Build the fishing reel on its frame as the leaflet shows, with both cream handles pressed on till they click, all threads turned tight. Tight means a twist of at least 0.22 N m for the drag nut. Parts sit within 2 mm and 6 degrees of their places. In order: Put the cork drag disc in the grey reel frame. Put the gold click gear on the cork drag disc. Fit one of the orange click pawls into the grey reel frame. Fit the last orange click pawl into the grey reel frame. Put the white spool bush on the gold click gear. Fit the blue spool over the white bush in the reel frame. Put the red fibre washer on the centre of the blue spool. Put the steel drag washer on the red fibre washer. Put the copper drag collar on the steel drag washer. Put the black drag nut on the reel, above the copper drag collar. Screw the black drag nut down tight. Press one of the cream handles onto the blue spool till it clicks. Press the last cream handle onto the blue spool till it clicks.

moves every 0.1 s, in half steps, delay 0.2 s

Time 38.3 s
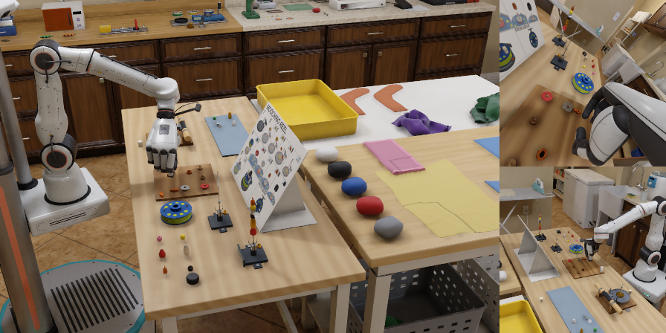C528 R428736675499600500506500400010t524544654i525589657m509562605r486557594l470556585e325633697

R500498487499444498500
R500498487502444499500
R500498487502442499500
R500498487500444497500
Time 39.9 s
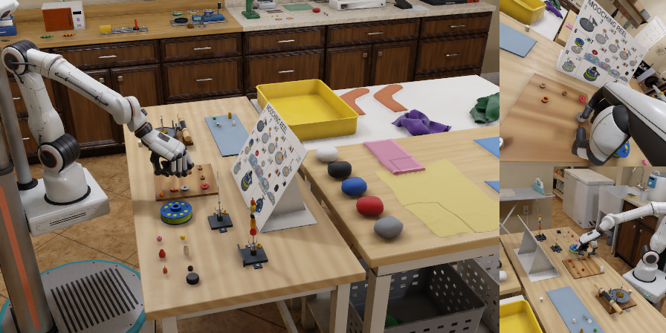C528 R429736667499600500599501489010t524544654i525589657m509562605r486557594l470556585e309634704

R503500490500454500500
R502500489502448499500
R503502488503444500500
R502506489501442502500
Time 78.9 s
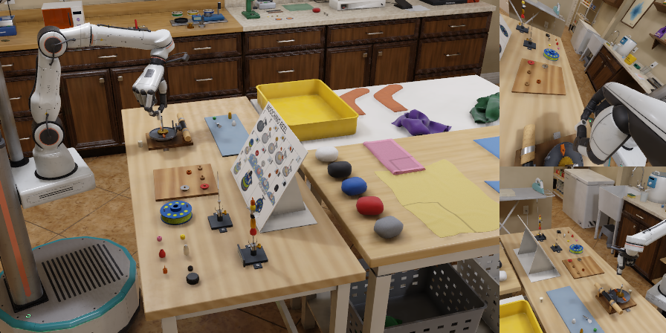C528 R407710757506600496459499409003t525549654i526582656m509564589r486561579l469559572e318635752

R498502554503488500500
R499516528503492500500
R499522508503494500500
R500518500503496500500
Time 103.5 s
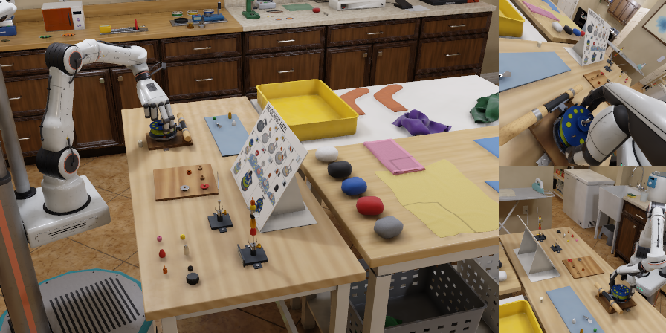C528 R408731770501600500554499416092t522509677i534624678m508622678r485561579l469559572e341638706

Rt501499500i500501500m500501500r500499500l500500501
Rt501499500i500501500m500501500l500500501
Rt501498500i500502500m500502500l501500500
Rt500498500i500503500m500502500l501500500
Rt500494500i500506500m500507500r500500502l501499501
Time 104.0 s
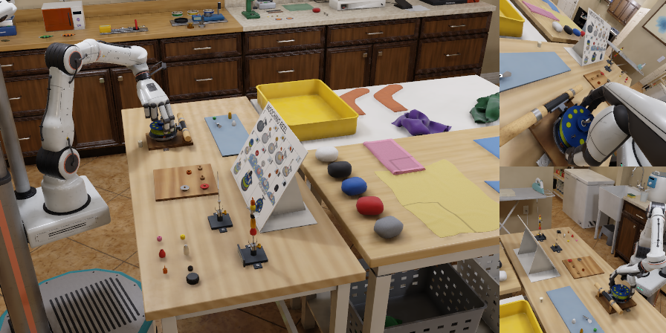C528 R408731770501600500554499416097t522507676i534626678m508624678r486560580l469559573e341638706

Rr500500505l500499502
Rt499496500r500499505l501496505
Rt499499500r500498509l501497508
R500496497l501498507
R500478497r500499507l501500505
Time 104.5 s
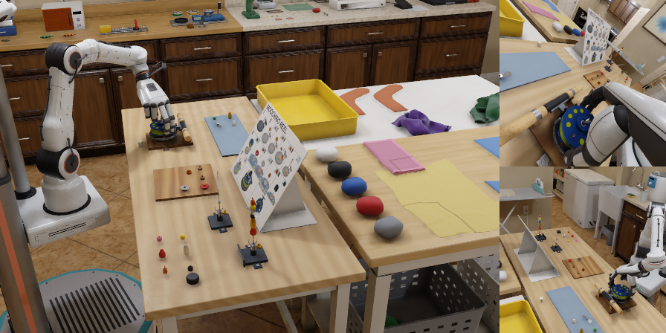C528 R408731770501600500554499416108t522501676i534631678m508631678r486559585l469557576e341638706

R499458498r500500503
R498454497r500500503l501500502
R499462496l500500502
R500470497r500499501
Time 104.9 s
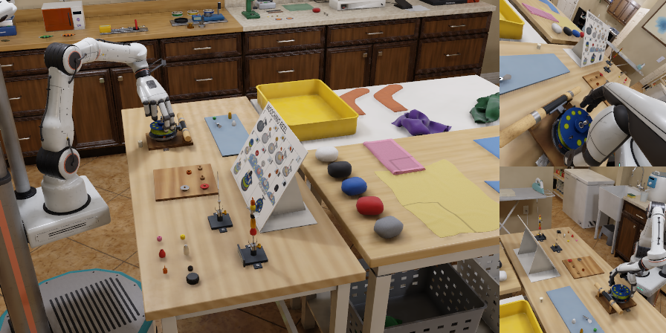C528 R408725770501600500554499416108t521501676i534631678m508631678r486558592l470556583e341637705

R500478497
R499484498
R499488498
hold
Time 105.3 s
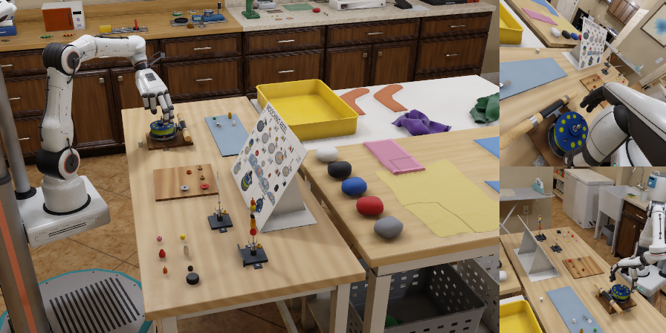C528 R408719770501600500554499416108t521501676i534631678m508631678r486557594l469556584e340637704

R500498497
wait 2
Ri499501500m500499500
Rt500496501i496505501m499481496
Rt500490500i492511500m498450475
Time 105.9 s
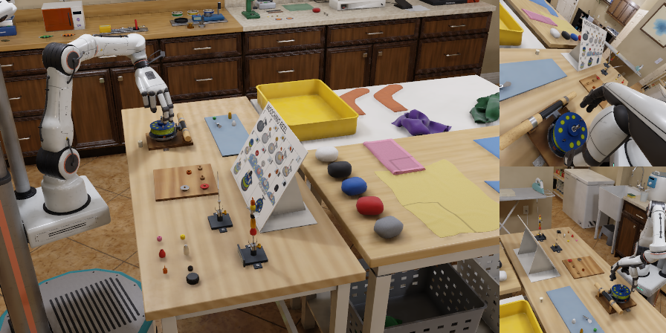C528 R408718770501600500554499416108t521501676i534631678m508631678r486557594l469556584e340637704

Rt500486499i491514499m499439448
Rt500487498i491511497m502454435
Ri495506498
hold
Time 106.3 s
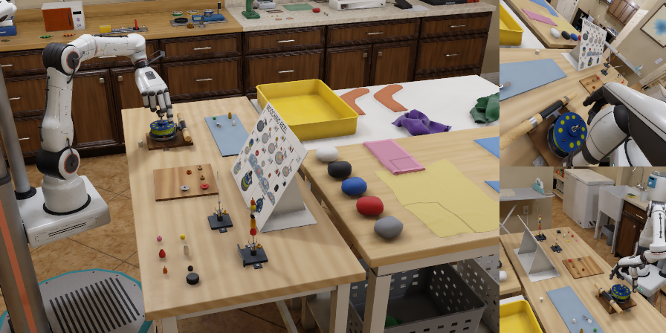C528 R408718770501600500554499416098t521487676i524646677m507567628r486557594l469556584e340637704

Rm500499494
hold
hold
hold
hold
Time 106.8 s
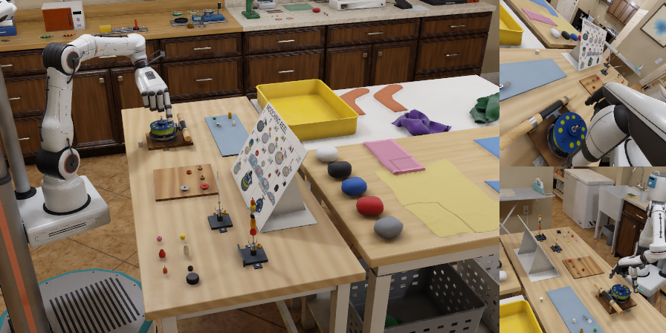C528 R408718770501600500554499416100t521484675i522649676m509562606r486557594l469556584e340637704

R503490468t500510502i499487502
R506480438500498500500t500516502i499482502
R509472413500496500500t500514501i500483501
R509472403t500511500i500488500
R513472398500498500500t500509499i500488500
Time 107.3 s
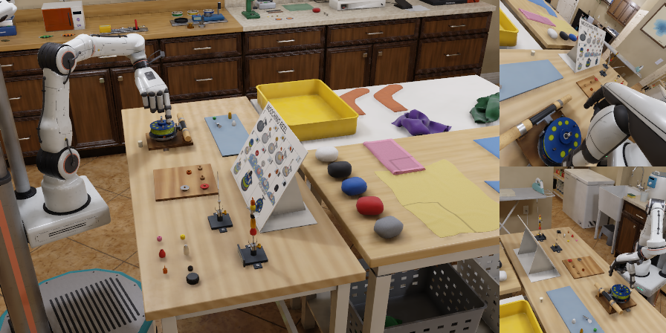C528 R409715759501600500555500417077t521498677i521631678m509562606r486557594l469556584e336634695

R516472395500498500500t500511500i500487500
R519474395497498500500t500512500i500488500
R523480397497498500500t500512500i500488491
R528484398497496500500t500510499i501488484
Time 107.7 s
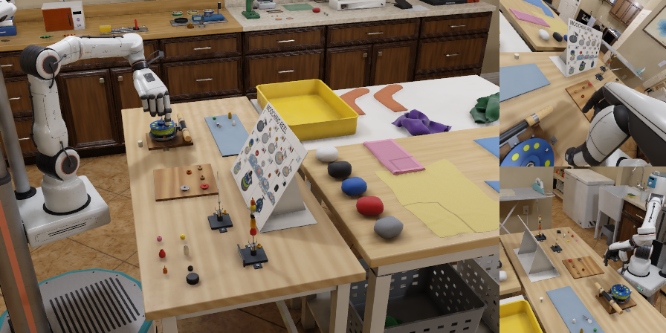C528 R413709737500600501557501418058t521510677i521616678m509562606r486557594l469556584e328633679

R533488397t500509495i502488480
R537492399497498500500t500509489i502492487
R542498403497498500500t501509483i501497494
R546506405496498498500t500506487i500498498
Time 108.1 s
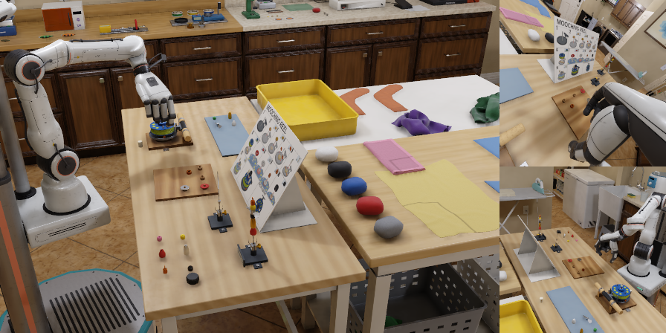C528 R419707715499600502559502419036t522523672i523600658m509562606r486557594l469556584e318634671

R549514410496498498500t501504490i500499500
R555522410496498498500t501504494i500499500
R557532416496498498500t501504496
R558540421498498497500t501504498
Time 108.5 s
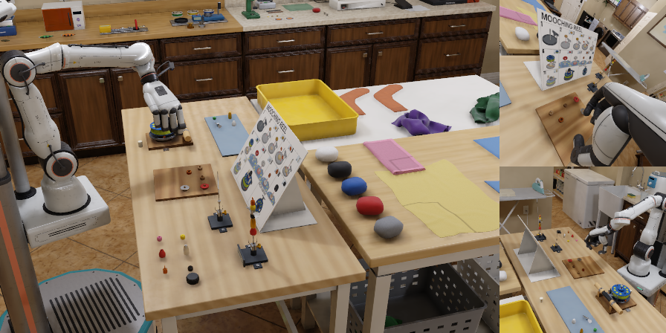C528 R430710696499600501561502421028t523531657i524599657m509562606r486557594l469556584e315634673

R559544425498496497500t500500502i501498499m500500499
R560548430t500501502i501496499m500500497r500501497l501500498
R562554433498498497500t500501499i499500500m501500500r500500501l501500500
R560556437498498497500i499501500m500500501r500500501
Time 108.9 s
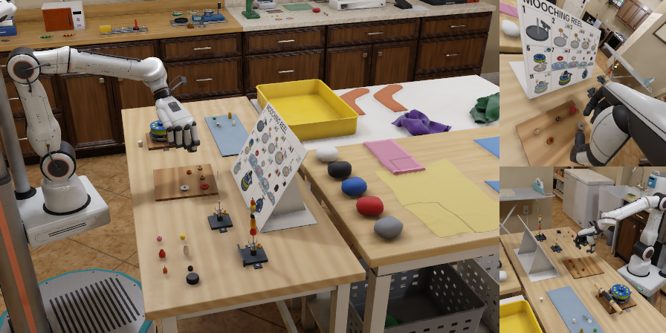C528 R443720679498600501563502422025t523533657i524597656m509562604r486557593l470556584e321633678

R555558440498498497500
R543554455498498497500i500501500
R529548468
R514536485
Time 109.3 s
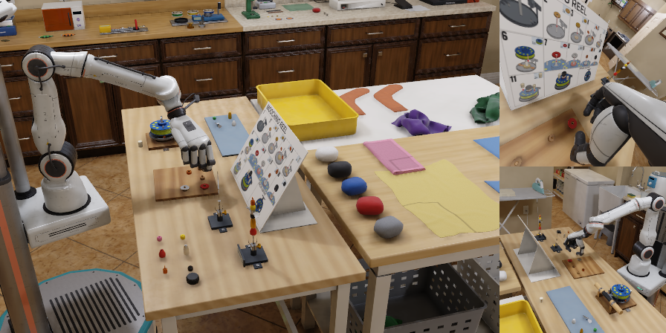C528 R454732668498600501564502423023t523535654i524598656m509562605r486557594l470556584e333633681

R505528494
R503520498499498498500
R502514499
hold
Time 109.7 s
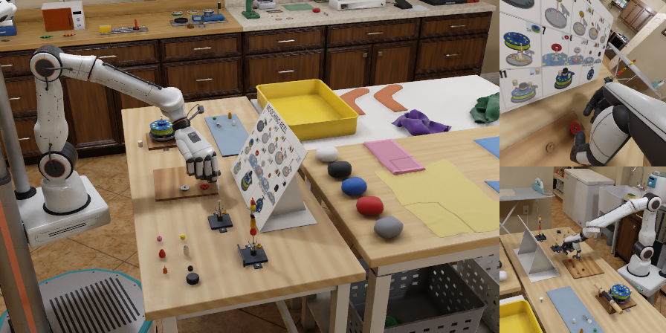C528 R456738665499600500565501424024t523535654i524598656m509562605r486557594l470556584e337633681

hold
hold
hold
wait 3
R498500501
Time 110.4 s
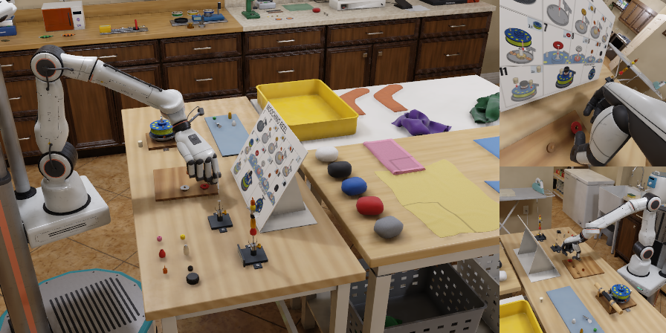C528 R456739665499600500565501424024t523535654i524598656m509562605r486557594l470556584e337633681

hold
R498500501
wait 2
R498512501
R497526500
R497528500
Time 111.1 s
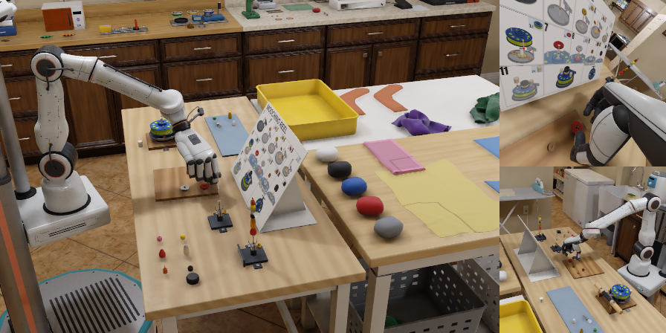C528 R456740665499600500565500424024t523535654i524598656m509562605r486557594l470556584e338633681

R500520500
R500514500
R500510500
hold
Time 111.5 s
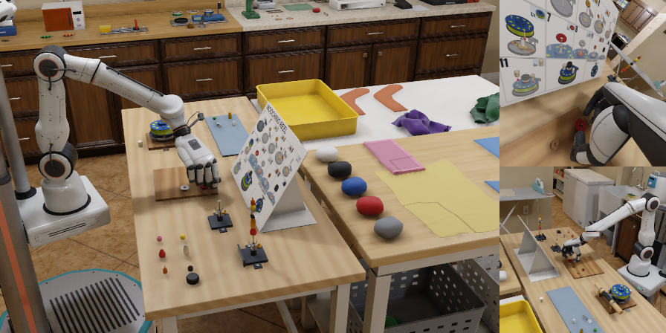C528 R456745666499600500565501424024t523535654i524598656m509562605r486557594l470556584e340633681

hold
R497498500t501503500i500498500
Rt501505500i501495500
hold
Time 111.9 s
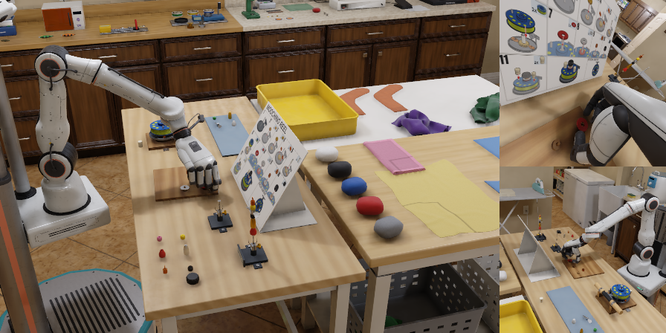C528 R456746666499600500565501424024t523535654i524598656m509562605r486557594l470556584e340633681

Ri500495500
Rt500502500i500495500
hold
Rt500502500i501495500
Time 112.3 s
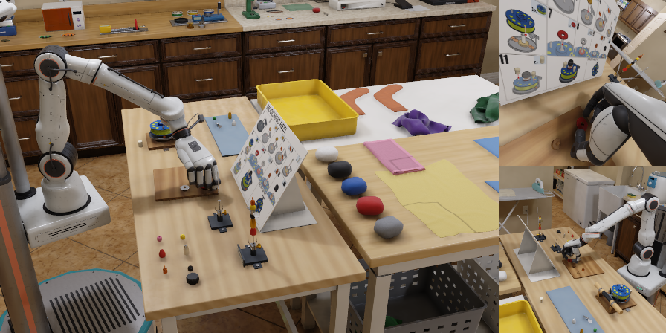C528 R456746666499600500565501424016t524540654i524593656m509562605r486557594l470556584e340633681

Rt500502500i501495500
Rt500503500i500495500
Rt500503500i500495500
Rt500499500i500499499
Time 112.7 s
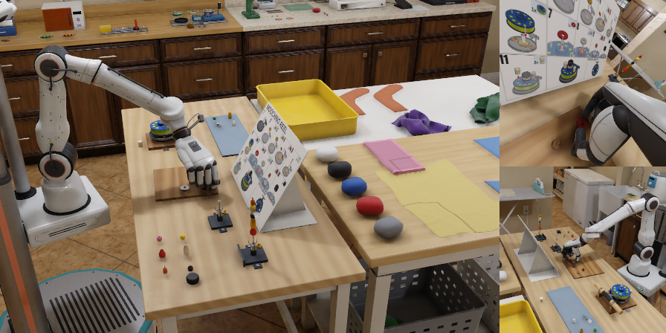C528 R456746666499600500565501424011t524542654i525588657m509562605r486557594l470556584e340633681

Rt500502499i500497498m500500497r500501497l500500498
Rm500500495r500500496l501500496
Rt500504499i500496499r500500496
Rm500500495r500500496l501501496
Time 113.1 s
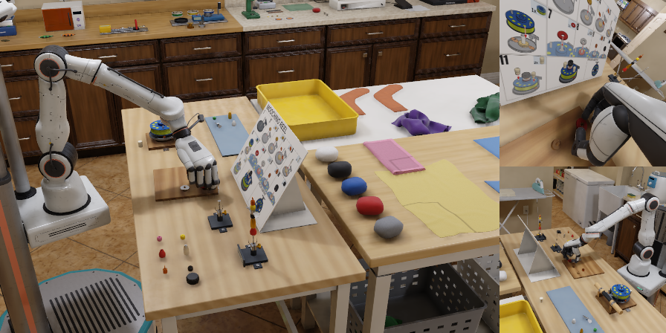C528 R456746666499600500565501424010t524543654i525587656m509562603r486557592l470556583e340633681

Ri501496499m500500496r500500496l500501496
Rm500500496r500500496
R500498500m500500496r500501496l500501497
R500490500m500500496r499501496l500501497
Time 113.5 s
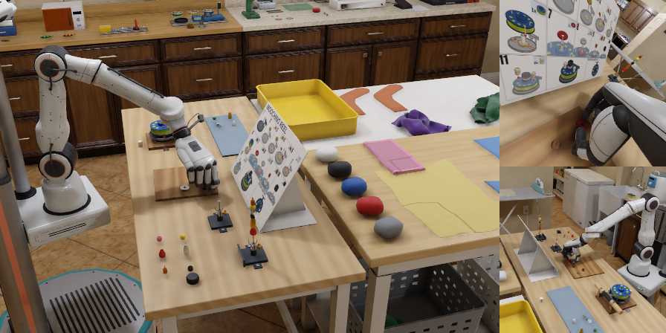C528 R456746666499600500565500424010t524543654i525586656m509562597r486557587l470557578e340633681

R498480501
R498460501m500501497r499502498l500501498
R496444505502498499500
R489442521500496500500
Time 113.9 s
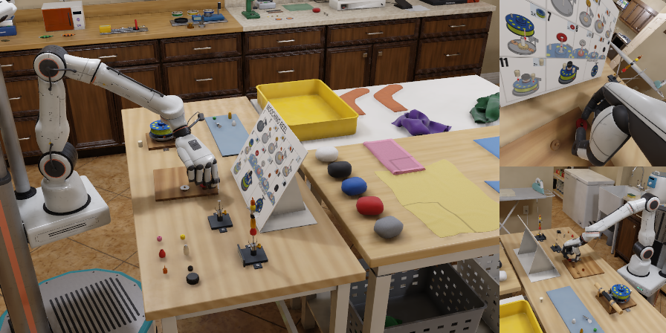C528 R456743666499600500565500424010t524543655i525586657m509562593r486558583l469558575e338633681

R480450540500494500500
R471462565500492500500
R461470585501490502500
R457476595501490502500
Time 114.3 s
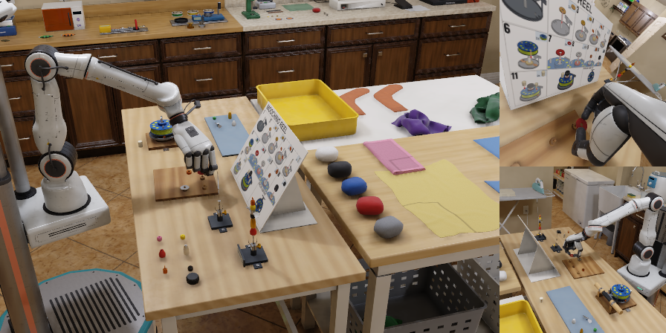C528 R453732672500600500568500426010t524543655i525586657m509563591r486559582l469558574e329633680

R455478597501490502500
R454480598501490502500
R455480597501490502500
R455480599502488503500
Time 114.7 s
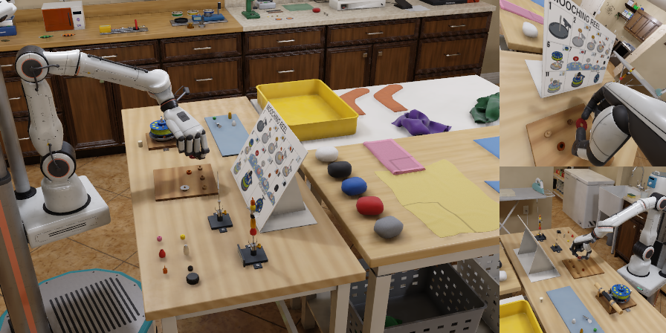C528 R444726692500600499573499431010t524543655i525586657m509563591r486559582l469558574e322633678

R455480597502490503500
R454480598502490503500
R457482598502490503500
R457480598502490503500
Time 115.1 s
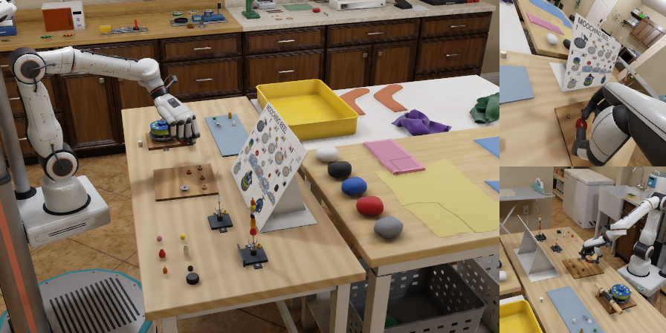C528 R434722713501600498577498437010t524543655i525586657m509563591r486559582l469558574e322633675

R455480599502488503500
R455480597504488502500
R455480597504490502500
R455480597502490503500
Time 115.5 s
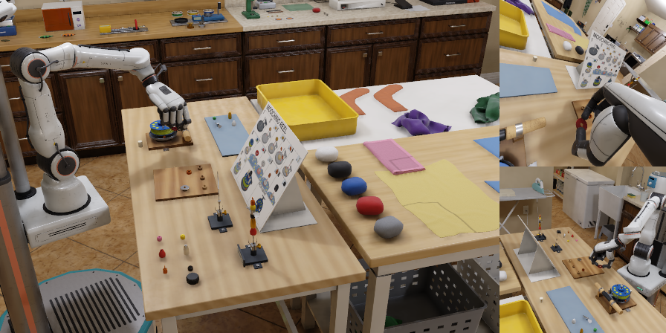C528 R425717734501600498582498443010t524543655i525586657m509563591r486559582l469558574e325633676

R457482595502490503500
R458484597502490503500
R459488594502490503500
R467502573501492502500
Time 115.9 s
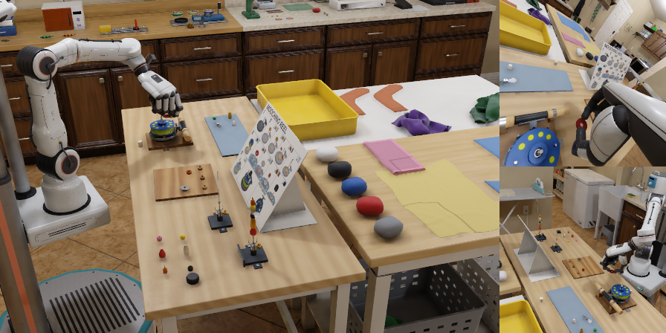C528 R415713754500600499586499449010t524543655i525586657m509563591r486559582l469558574e330633683

R479518549503494500500
R489524526504494502500
R496526511
R498520501
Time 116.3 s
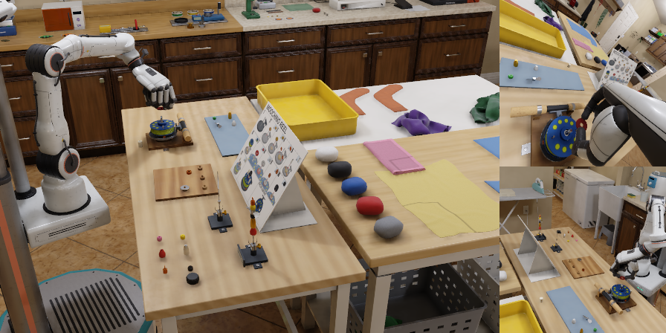C528 R409714769500600498588499453010t524543655i525586657m509563591r486559582l469558574e333633689

R499514498
R500506497
hold
hold
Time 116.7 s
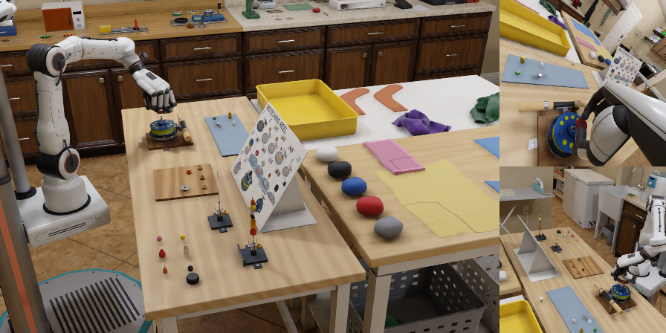C528 R408719769499600499589500454010t524543655i525586657m509563591r486559582l469558574e333633689

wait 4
R500498497t501503499r500501499
hold
hold
R500508497
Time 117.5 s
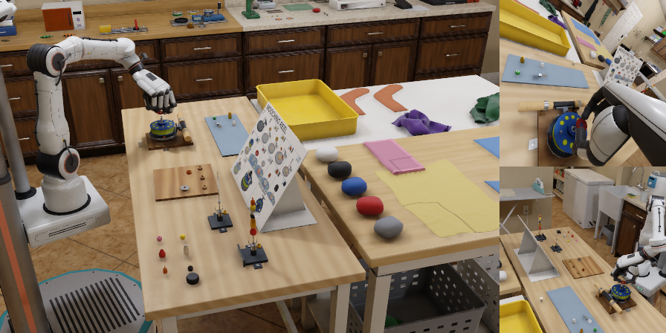C528 R408719769499600500589500454010t525543655i525586657m509563591r486560582l469558574e333633689

R500518497
R502518496
R502510496
R500506497
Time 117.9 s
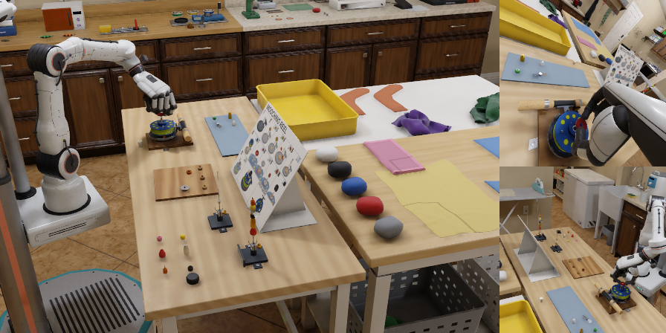C528 R409722769499600499589500454010t525543655i526586657m509563591r486560582l469558574e333633690

R500508497
R499516498
R499520498
R500518497
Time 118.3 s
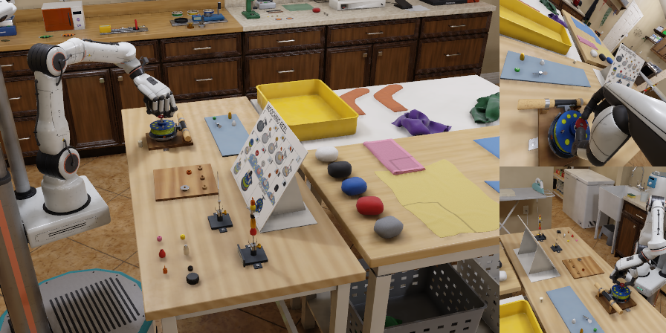C528 R409724769499600500589500454010t525543655i526586657m509563591r486560582l469558574e333633690

R500514497
R500510497
R499506498
R500502497
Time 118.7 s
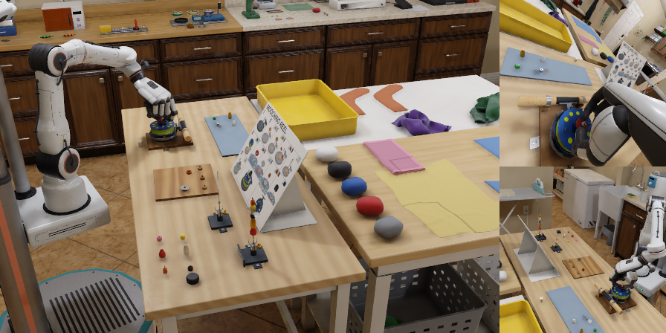C528 R409728769499600499589500454010t525543655i526586657m509563591r486560582l469558574e334633691

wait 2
Ri500498499
Rt500501500i500499500
Rt500499500i500501500
Rt500498500
